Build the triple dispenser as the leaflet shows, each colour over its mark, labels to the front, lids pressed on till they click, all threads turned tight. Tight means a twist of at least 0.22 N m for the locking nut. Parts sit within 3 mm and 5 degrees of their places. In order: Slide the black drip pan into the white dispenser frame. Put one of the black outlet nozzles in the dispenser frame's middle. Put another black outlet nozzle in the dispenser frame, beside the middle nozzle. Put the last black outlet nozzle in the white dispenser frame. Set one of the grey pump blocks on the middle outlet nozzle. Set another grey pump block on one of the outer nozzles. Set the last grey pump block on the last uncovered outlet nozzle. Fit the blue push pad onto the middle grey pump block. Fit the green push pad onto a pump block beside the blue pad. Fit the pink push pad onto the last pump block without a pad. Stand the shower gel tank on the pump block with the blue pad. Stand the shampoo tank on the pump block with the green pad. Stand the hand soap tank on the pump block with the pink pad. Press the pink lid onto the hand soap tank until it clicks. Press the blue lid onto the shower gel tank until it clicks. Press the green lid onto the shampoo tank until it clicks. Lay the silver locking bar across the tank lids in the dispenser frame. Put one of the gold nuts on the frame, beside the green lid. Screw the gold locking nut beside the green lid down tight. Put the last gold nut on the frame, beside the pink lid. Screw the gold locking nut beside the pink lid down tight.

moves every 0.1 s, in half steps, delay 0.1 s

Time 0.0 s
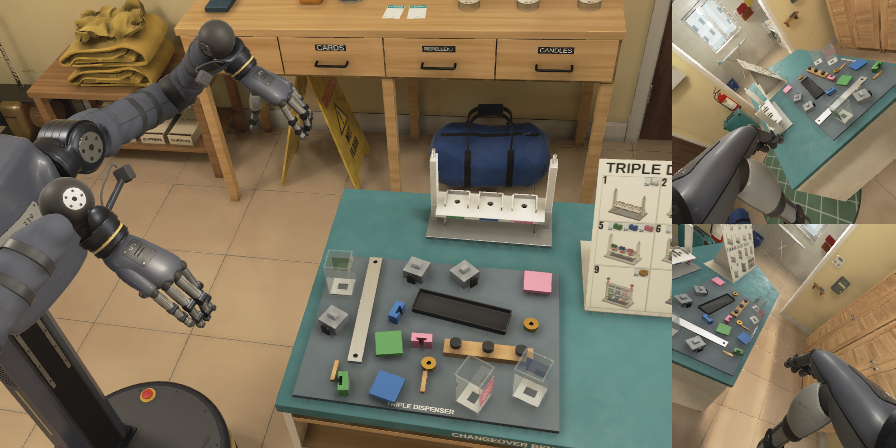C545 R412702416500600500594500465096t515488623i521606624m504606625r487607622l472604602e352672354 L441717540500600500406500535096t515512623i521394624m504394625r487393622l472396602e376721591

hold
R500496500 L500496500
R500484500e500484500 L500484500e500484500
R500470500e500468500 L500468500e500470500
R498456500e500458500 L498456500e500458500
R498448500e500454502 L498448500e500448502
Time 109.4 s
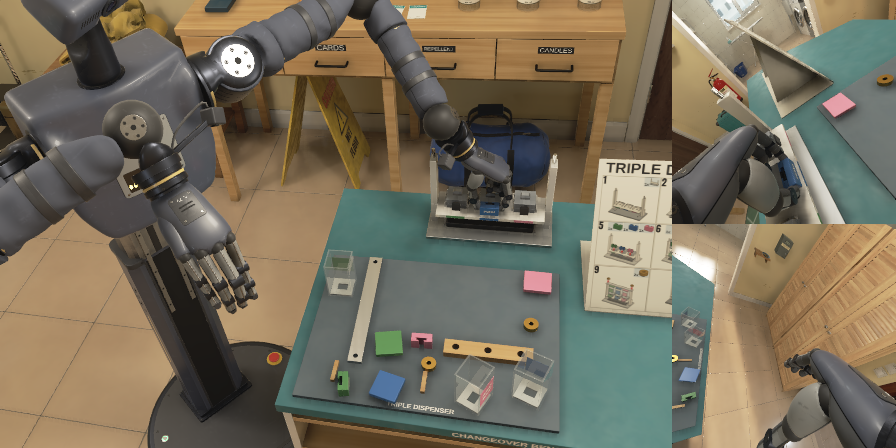C545 R440673402500600500564500424096t515488623i521606624m504606625r487607622l472604602e357643378 L550763518499600492402500519021t515479624i515430625m506455563r490457556l478458551e490668581

hold
L498502500
Lt503479495
hold
Lt502484496i501516496
Lt500494499i500505499
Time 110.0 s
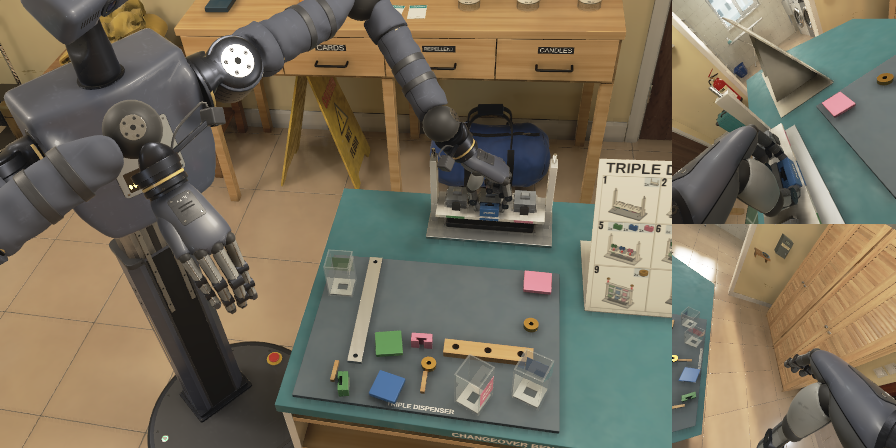C545 R440673402500600500564500424096t515488623i521606624m504606625r487607622l472604602e357643378 L550763518499600492402500519021t516479624i515430625m506455563r490457556l478458551e490668581

L500500500t499501500i500499500
L500498500t499502500i501498500
Lt500503500i501497500
L500496500t500504500i501496500
Lt500504500i500495500m500501503r500502502l500501502
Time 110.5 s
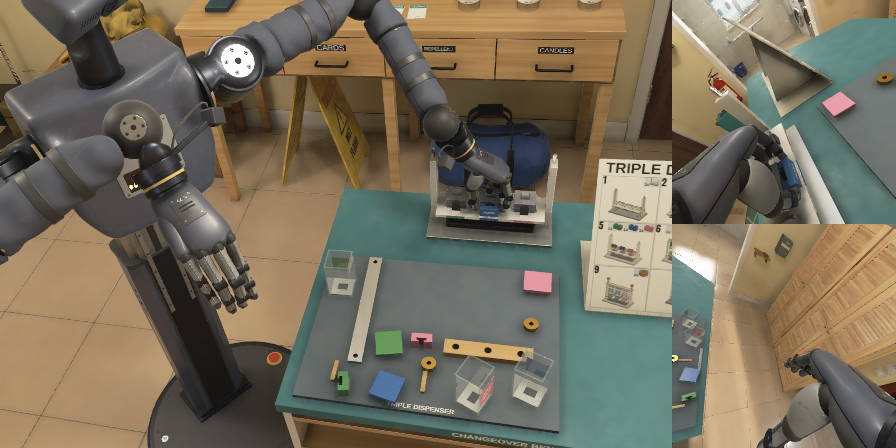C545 R440673402500600500564500424096t515488623i521606624m504606625r487607622l472604602e357643378 L550763518499600492402500519026t515482624i516427625m506455563r490457556l478458551e490668581

L498492498i500495500m500501507r500501503l500501503
L495486492500502500500t500502500m500501509r500502507l501503504
L484482479500506500500l501501505
L471480464500510500500i499499500m500500505l500500503
L451480444500516500500r500500502l500500503
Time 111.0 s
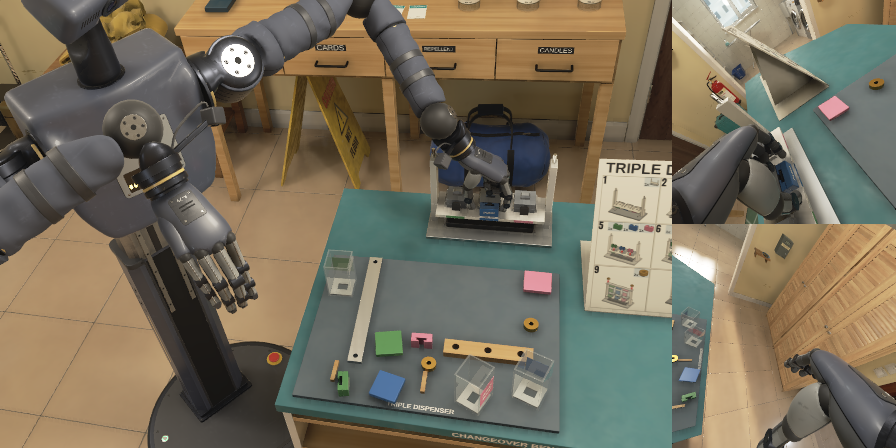C545 R440673402500600500564500424096t515488623i521606624m504606625r487607622l472604602e358643378 L547760515498600492402500522032t515486624i516421625m506457572r490460562l479461556e490667582

L437482425500522498500r500500502
L426486410502526498500r500500502l501501503
L419492401502528500500r500500502l500500502
L417496399502530500500r500500502l500500501
L417498399502532500500
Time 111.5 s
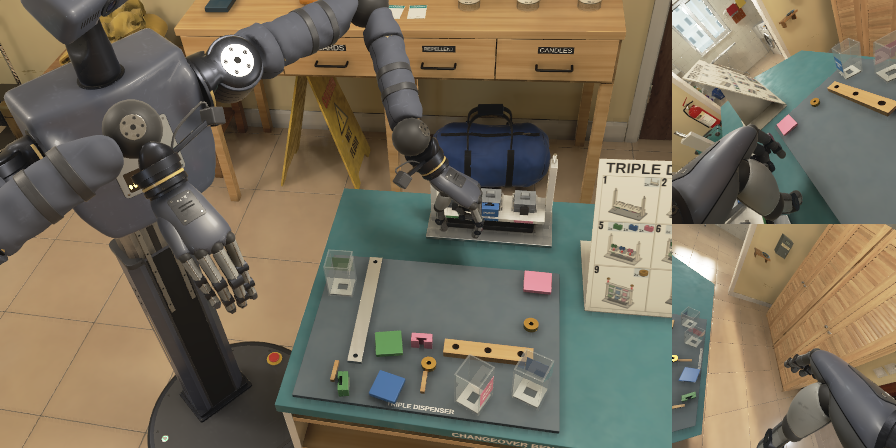C545 R440673402500600500564500424096t515488623i521606624m504606625r487607622l472604602e358643378 L529756493498600493410501543032t515486624i515421625m506457574r490460565l479461560e492671578

L415498399502534500500
L415500399502536500500
L415500399502536500500e530552433
L417502399500538500500
L417506399500540498500
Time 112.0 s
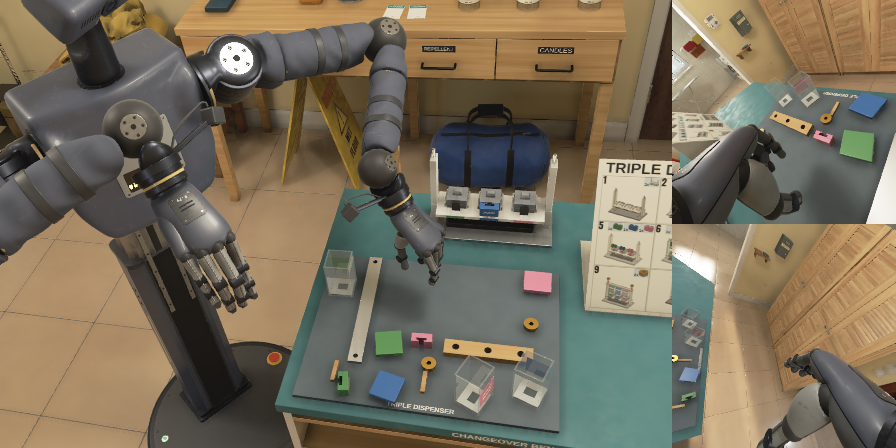C545 R440673402500600500564500424096t515488623i521606624m504606625r487607622l472604602e358642378 L506756466497600496428500569032t515486624i515421625m506457574r490460566l478461560e500685564

L417514401502544498500
L417520401502550498500
L419526403502554498500
L422534406500554498500e504536405
L426534412500552496500e500526408
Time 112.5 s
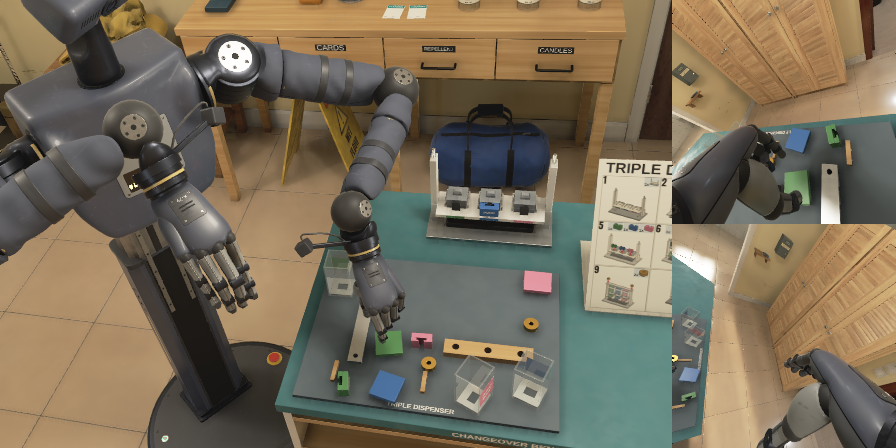C545 R440673402500600500564500424096t515488623i521606624m504606625r487607622l472604602e358642378 L484761439498600500466500594032t515486624i515421625m506457574r490460566l478461560e504700541

L437530427500546496500
L451526442500536498500
L469518463498524500500
L482512481498514500500
L494506495
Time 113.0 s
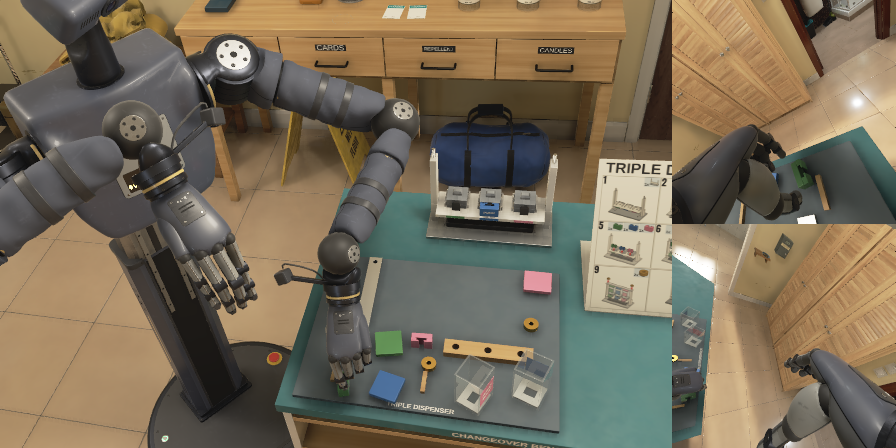C545 R440673402500600500564500424096t515488623i521606624m504606625r487607622l472604602e358642378 L470768423500600500499500600032t515486624i515421625m506457574r490460566l478461560e503705521

hold
L500500500
hold
hold
L500506500
L500514500
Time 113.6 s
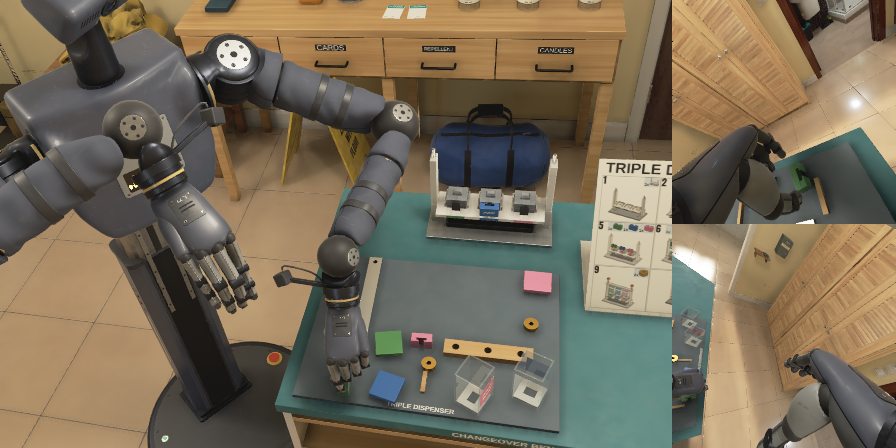C545 R440673402500600500564500424096t515488623i521606624m504606625r487607622l472604602e357642378 L470769423500600500500500600032t515486624i515421625m506457574r490460566l478461560e502706520

L500524500
L500532500
L500528500
L500518500
L500508500
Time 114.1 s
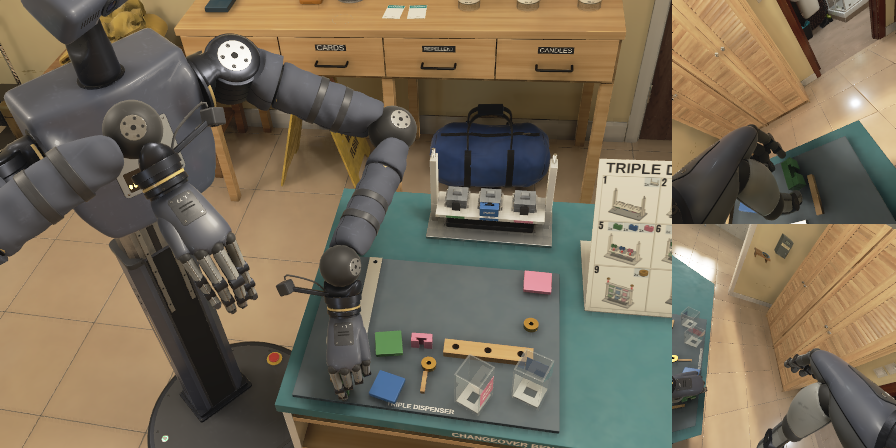C545 R440673402500600500564500424096t515488623i521606624m504606625r487607622l472604602e357642378 L470776423500600500500500600032t515486624i515421625m506457574r490460566l478461560e501708520

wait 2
Lt500496500i500504500
Lt500490500i500505500
Lt500495500i500505500
Lt500496500i500505500
Lt500497500i500505500
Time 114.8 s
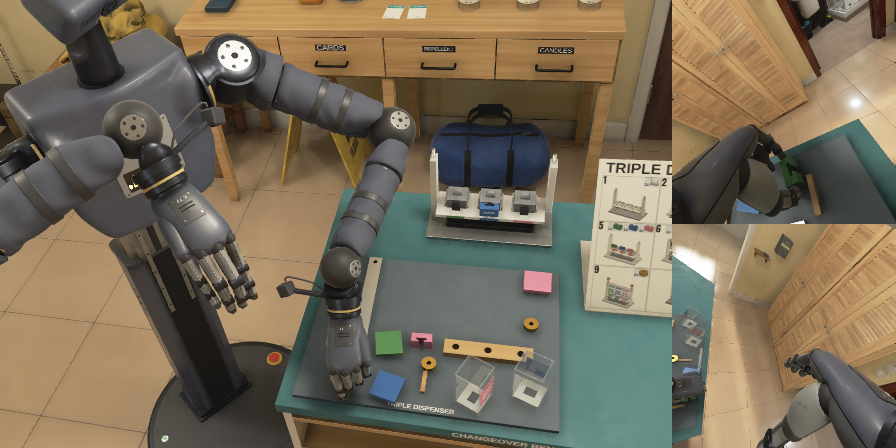C545 R440673402500600500564500424096t515488623i521606624m504606625r487607622l472604602e357642378 L470776423500600500500500600024t515479624i515425625m506457574r490460566l478461560e501709520

Li500505500
Lt500495499i501506499
Lt501483496i502517496m500500498r500500497l501500498
Lt502472492i504528491m500500497
Lt503470491i504529490m500500497l501500497
Lt503469490i505531489m500500497r500500497l501500497
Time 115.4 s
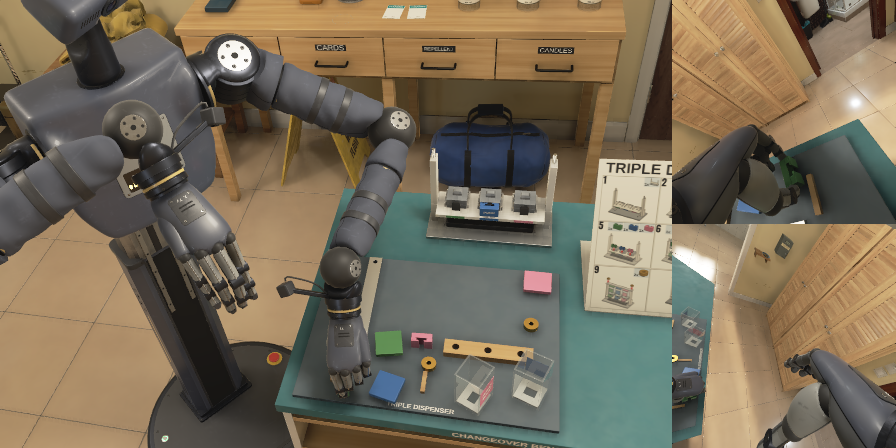C545 R440673402500600500564500424096t515488623i521606624m504606625r487607622l472604602e357642378 L470776423500600500500500600020t515478624i515428625m506457572r490460564l479461558e501709520

L500496500t503470490i505530490m500500497
L500490500t503472491i504528491m500500497r500500497l500500498
L500478500t504473492i501527491m500500497r500500497l500500498
L500470500t504474492i500527491m500500497l500500498
L500466500t504475493i500526492m500500497r500499497l500499498
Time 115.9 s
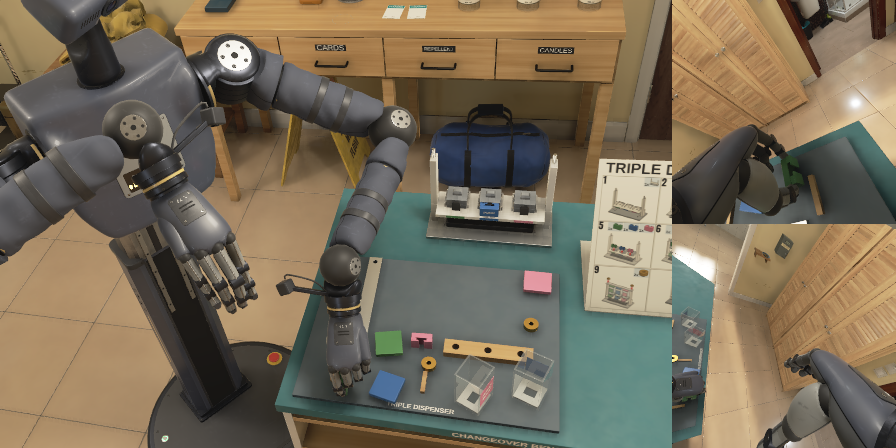C545 R440673402500600500564500424096t515488623i521606624m504606625r487607622l472604602e357642378 L470774423500600500500500600020t514477624i518429626m506456568r491460560l479461555e501708520

L500468500t504477494i501524493m500500497l500499498
L500474500502500500500t503479494i502522494
L500482500t502481495i503519495m500499498r499499498l500499499
Lt501483496i503517496l500499499
L500496500t500484496r499499499
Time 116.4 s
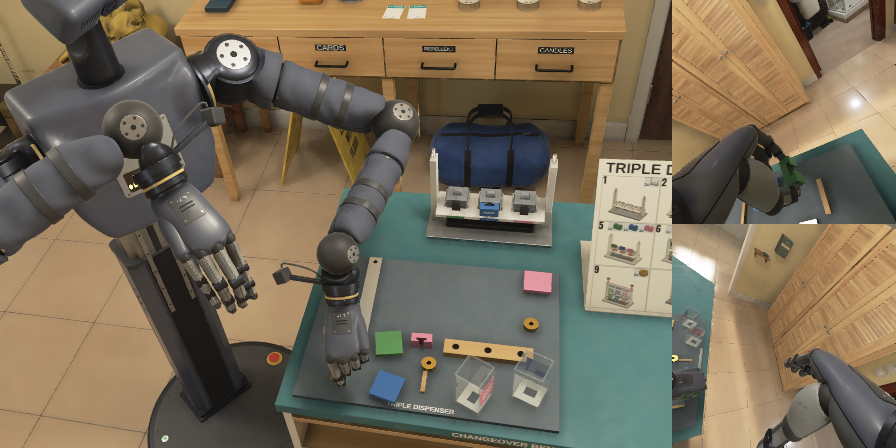C545 R440673402500600500564500424096t515488623i521606624m504606625r487607622l472604602e357642378 L470767423500600500500500600020t517477624i514428625m506456564r490459557l479460552e503705520

Lt500483496r500498499l500499499
Lt500482496i503518496
L500500502500502500500t501480495i503521495
L505498510500504500500i503521494
L512496519500506500500e510482519
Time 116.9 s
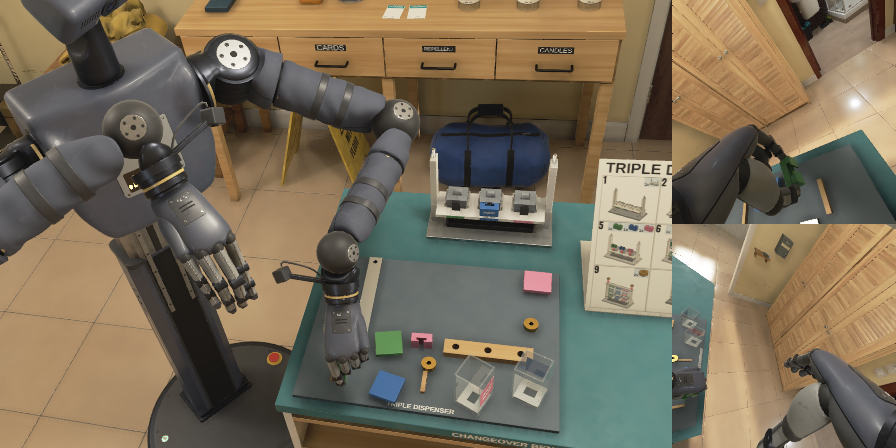C545 R440673402500600500564500424096t515488623i521606624m504606625r487607622l472604602e357642378 L470766423500600500501500600021t516478624i515429625m506455563r490457556l478458551e503705520

L523490538500512500500t501480495i502520495e515468539
L535484555500518500500
L549480576500526500500
L556478592500532502500
L563478601500534502500t501482495i503518495
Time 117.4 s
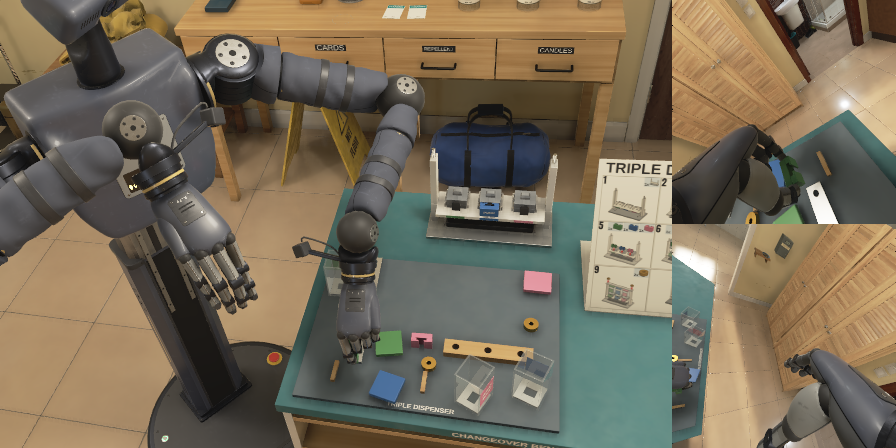C545 R440673402500600500564500424096t515488623i521606624m504606625r487607622l472604602e357643378 L478763435501600500515499599021t516478624i515429625m506455563r490457556l478458551e506696532

L565478603500536502500
L565484603500540500500t500483496i502517496
L565488603500542500500t500480495i502519495
L565494603502544502500t501475493i503523493
L567498603502548502500
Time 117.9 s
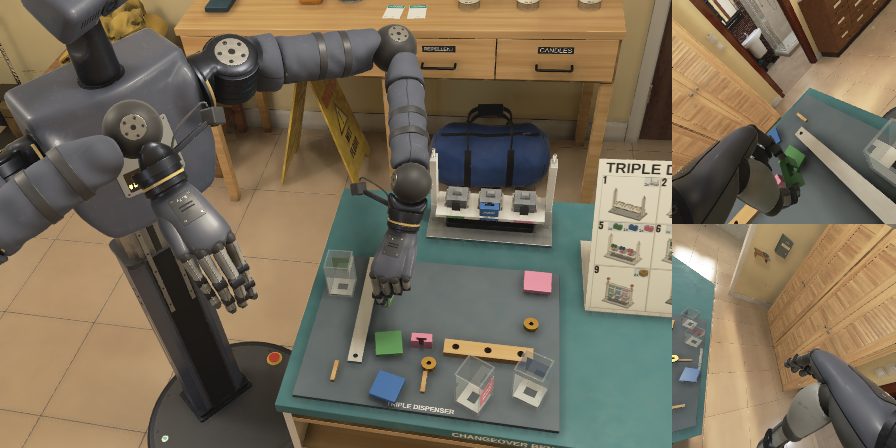C545 R440673402500600500565500424096t515488623i521606624m504606625r487607622l472604602e357643378 L495758462501600500547500588021t515478624i515429625m506455563r490457556l478458551e504684556

L565500603500552502500t502476493
L563498601500554502500t502477494
L561496597502560500500
L556496593502564500500
L556494592502566500500t502478494i503521494
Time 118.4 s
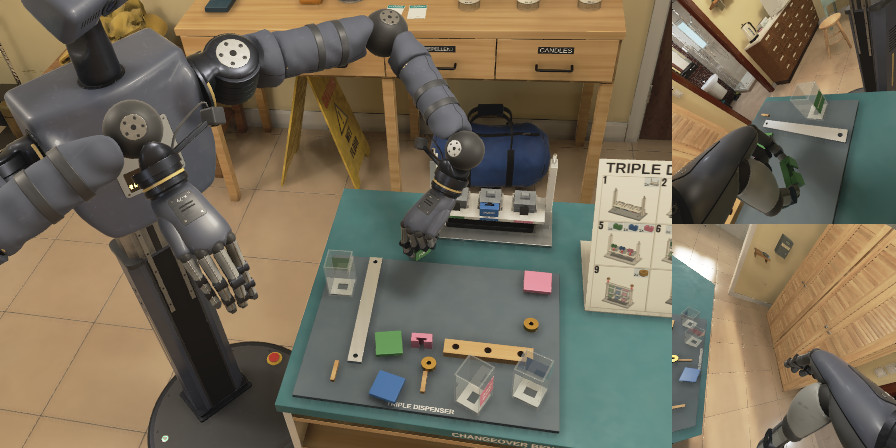C545 R440673402500600500564500424096t515488623i521606624m504606625r487607622l472604602e357643378 L512757489500600499583500556021t515478624i515429625m506455563r490457556l478458551e501681564

L556494590504568500500e509496483
L554494586504568500500t502479495
L549496580504564500500
L542498569504554502500
L533498553502544502500
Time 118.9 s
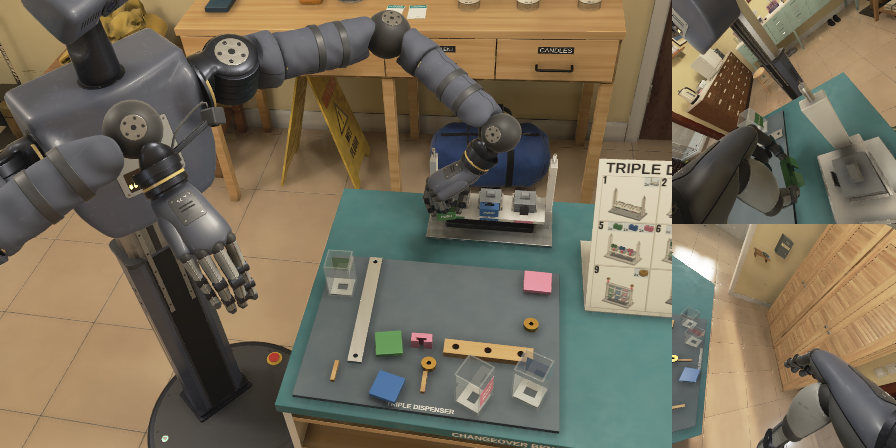C545 R440673402500600500564500424096t515488623i521606624m504606625r487607622l472604602e357643378 L527756512500600499600500500021t515478624i516429625m506455563r490457556l478458551e502680561

L521500536502530500500
L512502521504518498500
hold
L502500502502502500500
L500500500
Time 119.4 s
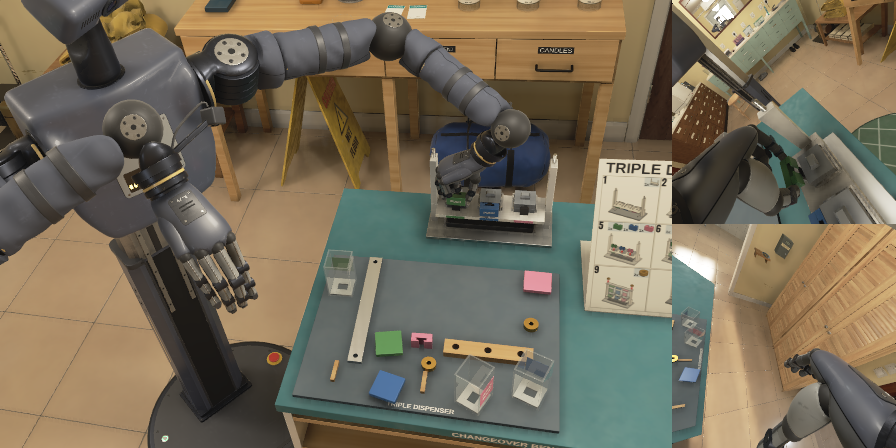C545 R440673402500600500564500424096t515488623i521606624m504606625r487607622l472604602e357643378 L532756520500600500597500476021t515478624i516429625m506455563r490457556l478458551e503681560

hold
L498500500500498500500
L500502502500492500500t503479495i502520495
L500502504498486502500
L500504502
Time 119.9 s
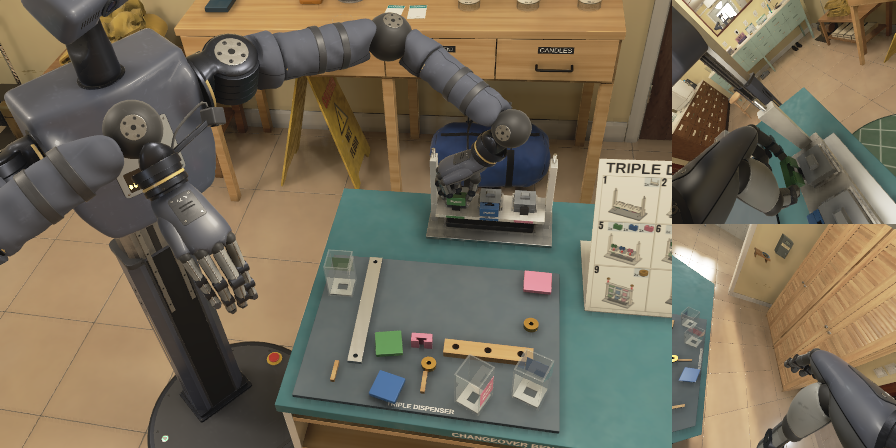C545 R440673402500600500564500424096t515488623i521606624m504606625r487607622l472604602e357643378 L532756521500600500598500480021t516478624i516429625m506455563r490457556l478458551e503681560

L500506500500496500500
L500508500t502481495i502519495
L500510500t501482495
L500510500t501482496i502518495
L500512502t501481496i502519495
